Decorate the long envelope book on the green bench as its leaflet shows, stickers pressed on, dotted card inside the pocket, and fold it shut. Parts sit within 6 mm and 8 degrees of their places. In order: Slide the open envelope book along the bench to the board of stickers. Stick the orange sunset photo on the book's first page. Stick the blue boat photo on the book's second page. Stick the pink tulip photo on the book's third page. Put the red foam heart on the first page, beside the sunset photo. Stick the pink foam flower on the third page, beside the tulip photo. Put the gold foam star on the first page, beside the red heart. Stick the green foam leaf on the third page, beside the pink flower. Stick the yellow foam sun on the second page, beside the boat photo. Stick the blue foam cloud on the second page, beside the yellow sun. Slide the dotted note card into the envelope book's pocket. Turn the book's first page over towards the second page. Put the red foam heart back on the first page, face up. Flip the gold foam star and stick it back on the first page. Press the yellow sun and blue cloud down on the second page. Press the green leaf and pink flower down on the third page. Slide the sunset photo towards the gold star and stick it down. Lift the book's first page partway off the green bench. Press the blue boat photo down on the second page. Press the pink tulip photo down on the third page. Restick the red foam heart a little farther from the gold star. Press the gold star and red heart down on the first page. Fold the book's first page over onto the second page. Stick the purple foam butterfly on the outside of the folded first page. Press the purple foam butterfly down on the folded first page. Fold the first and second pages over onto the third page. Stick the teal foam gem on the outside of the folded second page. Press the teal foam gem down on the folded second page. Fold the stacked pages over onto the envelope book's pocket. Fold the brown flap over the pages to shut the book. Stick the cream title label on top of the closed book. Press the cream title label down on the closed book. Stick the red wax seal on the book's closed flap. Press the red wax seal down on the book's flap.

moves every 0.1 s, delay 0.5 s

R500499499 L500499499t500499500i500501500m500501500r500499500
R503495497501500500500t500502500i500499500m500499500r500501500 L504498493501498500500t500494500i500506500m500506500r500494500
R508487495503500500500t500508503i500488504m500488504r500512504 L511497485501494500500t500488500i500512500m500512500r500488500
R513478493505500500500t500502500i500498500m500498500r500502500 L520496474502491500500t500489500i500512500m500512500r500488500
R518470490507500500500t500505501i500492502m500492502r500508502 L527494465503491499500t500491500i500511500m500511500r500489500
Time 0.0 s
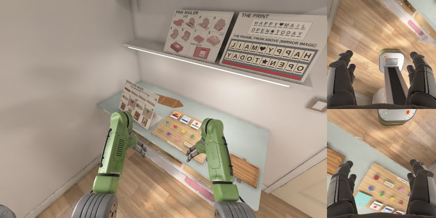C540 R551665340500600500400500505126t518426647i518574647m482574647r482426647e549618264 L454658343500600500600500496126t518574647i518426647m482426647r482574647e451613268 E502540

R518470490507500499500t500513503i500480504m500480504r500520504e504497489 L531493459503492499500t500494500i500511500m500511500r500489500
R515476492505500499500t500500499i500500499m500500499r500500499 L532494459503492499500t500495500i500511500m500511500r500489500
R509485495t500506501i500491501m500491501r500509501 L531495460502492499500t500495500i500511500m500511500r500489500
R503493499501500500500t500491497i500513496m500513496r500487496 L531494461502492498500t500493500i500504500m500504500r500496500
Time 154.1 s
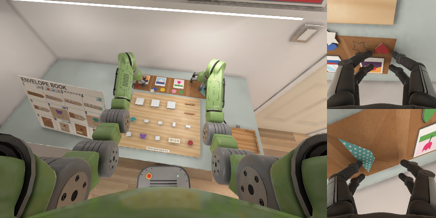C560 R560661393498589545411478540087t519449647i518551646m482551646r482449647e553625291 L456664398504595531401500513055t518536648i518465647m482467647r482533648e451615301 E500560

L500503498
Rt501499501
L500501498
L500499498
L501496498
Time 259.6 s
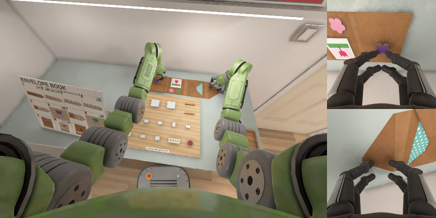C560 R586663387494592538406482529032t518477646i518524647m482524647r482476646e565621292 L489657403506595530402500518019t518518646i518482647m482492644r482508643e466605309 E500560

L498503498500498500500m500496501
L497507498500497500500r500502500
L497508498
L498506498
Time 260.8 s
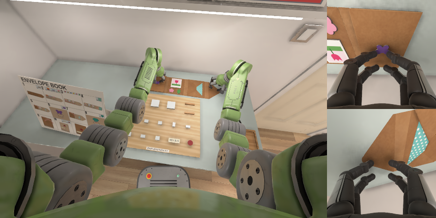C560 R586663388494592538406482528033t519476647i518524647m482524647r482476646e565621292 L489662404505595532401500515019t518518647i518482647m482488645r482512645e466606310 E500560

Rt500499500
hold
hold
L499504498t500493497
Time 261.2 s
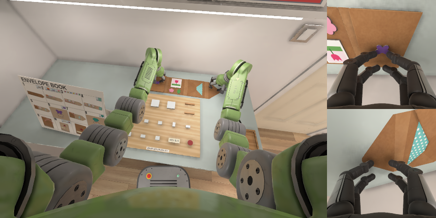C560 R586663388494592538406482529033t518476647i518524647m482524647r482476646e565621293 L489662404505595532401500515019t518518646i518482646m482491644r482510644e466606310 E500560

L499503498t500497498i500506498m500495501r500505501
L499502498t500505500i500497500m500486503r500513503
Rt500500501 L499500498t500510500i500490500m500481503r500519503
L499496498t500511500i500489500m500484502r500516502
L497492499500500501500t500510501i500490500
L490491499501499503500t500503500i500495500
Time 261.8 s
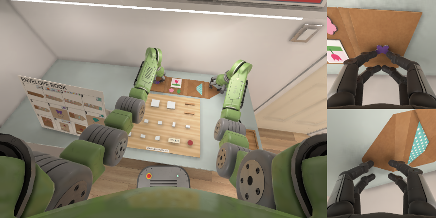C560 R586663388494592538406482529033t518475646i518524647m482524647r482476646e565621293 L489662404505595532401500515019t518518647i518482647m482492643r482508643e466606310 E500560

Rt501499500 L483493499501498506500i500499500
L482499499501498507500t500499500
R499500499 L485504499501499506500t500499500
L491508498
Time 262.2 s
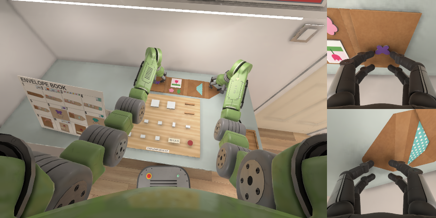C560 R586663388494592538406482529032t518476647i518524647m482524647r482476646e565621292 L489661404505595531401500515037t518527646i518474646m482475646r482525646e466606309 E500560

L497507499
L499506499
hold
hold
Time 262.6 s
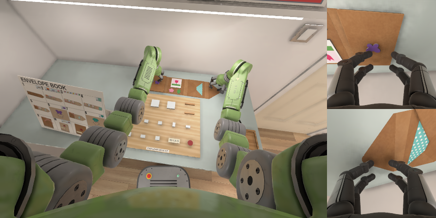C560 R586663388494592538406482528033t519476647i518524647m482524647r482476646e565621292 L483660404497594533401492513041t518529646i518472646m482472646r482528646e466606308 E500560

R499502500t499500500 L498502499i500500502
R499503500 L498498498
L498494497500499499500i500500502
L497491496501499497500i500500501
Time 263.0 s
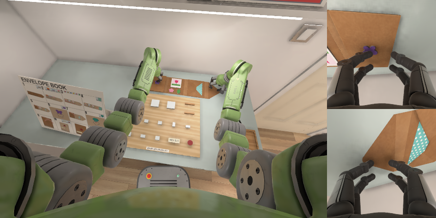C560 R586663388494592538406482528032t519476647i518524647m482524647r482476646e564621293 L482661404496594533401491513040t518528646i518472645m482472646r482528646e465607309 E500560

Rt500498501 L493492493501498492500i500500499
L490498489500496487500i500500499
L488500487500495485500
L488501488501496485500
Rt501497501 L491504491501497489500
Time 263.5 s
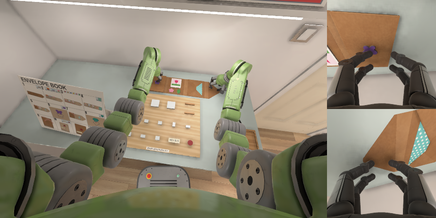C560 R586663388494592538406482529031t518477646i518524647m482524647r482476646e565621292 L481660403496594533401492512040t518528646i518472648m482472646r482528646e465608308 E500560

L495507494500498494500
L498510497500499497500
L499512499
L500508499500500500500
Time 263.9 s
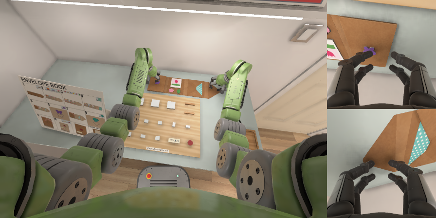C560 R586663388494592538406482529031t518477646i518524647m482524647r482476646e565621292 L478658400509594534401507507040t518528646i518472647m482472646r482528646e459613304 E500560

L500502499
hold
hold
Rt500497501 L502501498
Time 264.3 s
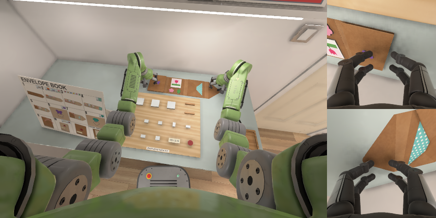C560 R586663388494592538406482528032t519476646i518524647m482524647r482476646e565621292 L476662397519592535402519504040t518528646i518472647m482472646r482528646e455617299 E500560

L504501497t501500501
L506501497
L506501497
hold
L502501498
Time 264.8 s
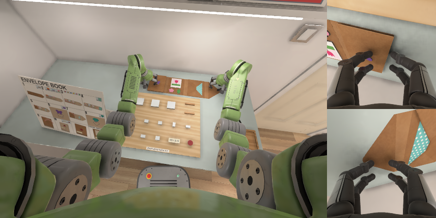C560 R586663388494592538406482528032t519476646i518524647m482524647r482476646e565621292 L476663397518592535402518504040t518528646i518472647m482472646r482528646e456617300 E500560

L501498498
L502493498
L503486499t500497499
L504481499t500496499
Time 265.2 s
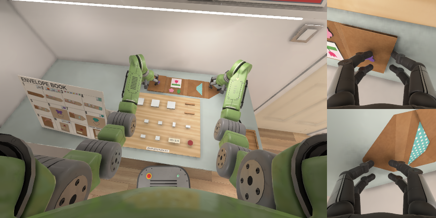C560 R586663388494592538406482528032t518476646i518524647m482524647r482476646e565621293 L478663397518592535402518504041t518529647i518472647m482472646r482528646e456618299 E500560

L507476498t500495498
L511472497
L515471497
L517473497t500495499
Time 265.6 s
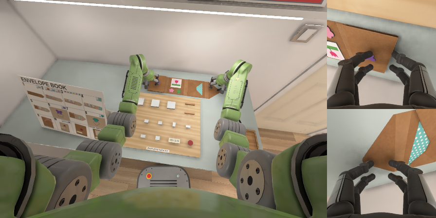C560 R586663388494592538406482528032t518476646i518524647m482524647r482476646e565621292 L478662396518592535402518504042t519530648i518472647m482472646r482528646e457618299 E500560

L519475496
Rt500499501 L521477496
L522481496
L520485496t500497500
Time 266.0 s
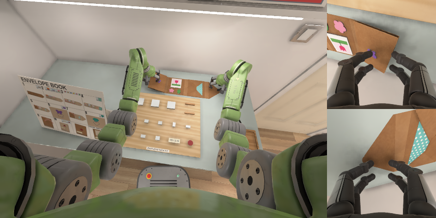C560 R586663388494592538406482528033t518475647i518524647m482524647r482476646e565621292 L482651396518592535402518504041t519529646i518472647m482472646r482528646e459614301 E500560

Rt501499501 L513492497
hold
Lt500499500
hold
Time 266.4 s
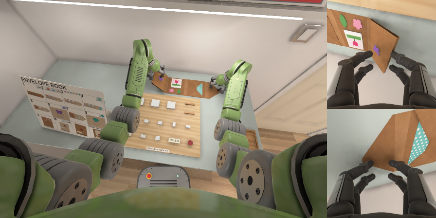C560 R586663388494592538406482528033t518475647i518524647m482524647r482476646e565621292 L488642395518592535402518504039t519527646i518472647m482472646r482528646e462611302 E500560

L502500499t500500501
L510496498
Rt500499500 L520492496
L528491495t500499500
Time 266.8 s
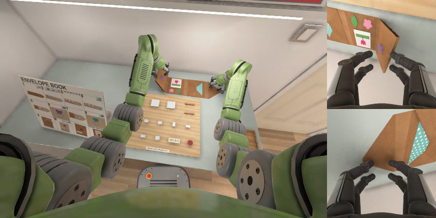C560 R586663388494592538406482528032t519476647i518524647m482524647r482476646e565621293 L494637394518592535402518504038t518526646i518472647m482472646r482528646e464609303 E500560

L533493494
L535498494
L534502494
L532506494
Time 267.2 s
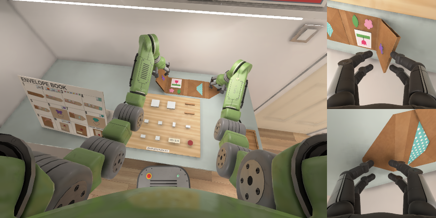C560 R586663388494592538406483528033t519476647i518524647m482524647r482476646e565621293 L495637394518592535402518504040t518528647i518472647m482472646r482528646e465609303 E500560

L531510494t500503500
L530513494
L528514494
L524517495
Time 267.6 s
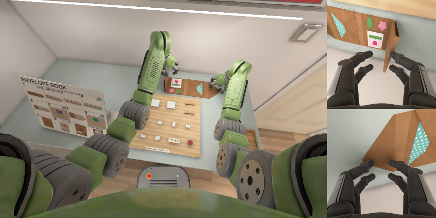C560 R586663388494592538406482528032t518476647i518524647m482524647r482476646e565621293 L508633392518592535402518504038t518526646i518472647m482472646r482528646e472606304 E500560

L518518496
L512521497
L507524497
L502525498
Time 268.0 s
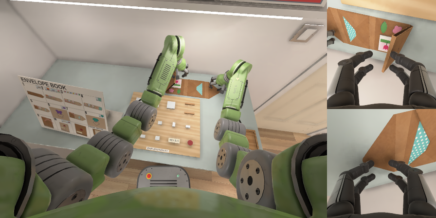C560 R586663388494592538406482529032t518476646i518524647m482524647r482476646e565621292 L523638389518592534402518504040t518528646i518472647m482472646r482528646e480605302 E500560

L498522499
L497513500
hold
L499500499
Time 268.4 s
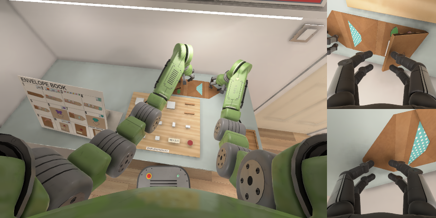C560 R586663388494592538406482529032t518476646i518524647m482524647r482476646e564621292 L530645388518592534402518504040t518528646i518472647m482472646r482528646e482606301 E500560

hold
hold
hold
L489498492t500498500i500503500m500503500r500497500
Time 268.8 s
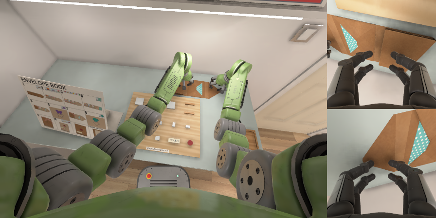C560 R586663388494592538406482528032t518476646i518524647m482524647r482476646e565621292 L531654388518592535402518504040t518528646i518472647m482472646r482528646e481609300 E500560

L478496484500501501500t500495499i500509498m500508498r500492498
L467497475500501502500t500499500i500503500m500502500r500498500
L459498470499501503500i500498500m500498500r500502500
L455500467499502504500m500496501r500504501
L454500467499502504500
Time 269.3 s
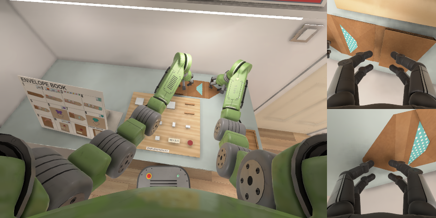C560 R586663388494592538406482528032t518476646i518524647m482524647r482476646e564621292 L530654387518592535402518504040t518528646i518472647m482472646r482528646e481609300 E500560

L454500467498501504500
L454500467498501504500
L455500467498502505500
L455500467498502505500
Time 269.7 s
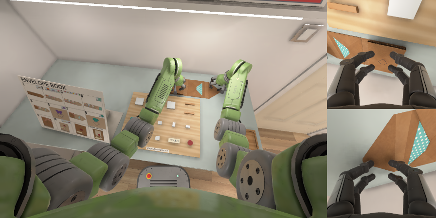C560 R586663388494592538406482528032t518476646i518524647m482524647r482476646e565621293 L516653377517592534401516506035t518526646i518475646m482475646r482525646e474618291 E500560

Rt501499501 L455499467497502504500
L454499467497501504500
L454500467497501504500
L455500467497502504500
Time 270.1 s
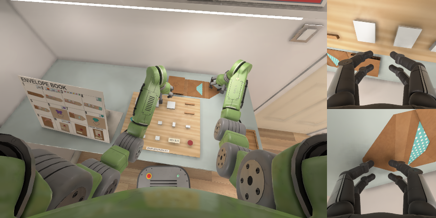C560 R586663388494592538406482528032t518476646i518524647m482524647r482476646e565621293 L495653361512594533401510509037t518527646i518473646m482473646r482527646e462628276 E500560

L455500467497502504500
L456501468498501504500
L464506473501501503500
L473512480504501502500
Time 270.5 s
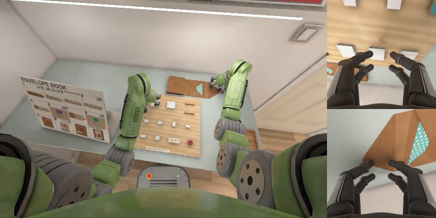C560 R586663388494592538406482528032t519476647i518524647m482524647r482476646e565621293 L478653349509595530401506510038t518527646i518473646m482473646r482527646e456630266 E500560

L485516489
L495515496
Rt500499500 L499510499
hold
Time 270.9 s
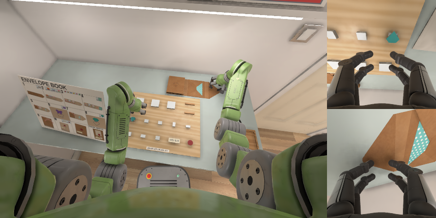C560 R586663388494592538406482528032t519476647i518524647m482524647r482476646e565621293 L460653335505596528401502513038t518527646i518473646m482473646r482527646e450631253 E500560

hold
hold
Lt500496500i500505500m500504500r500496500
L500501499
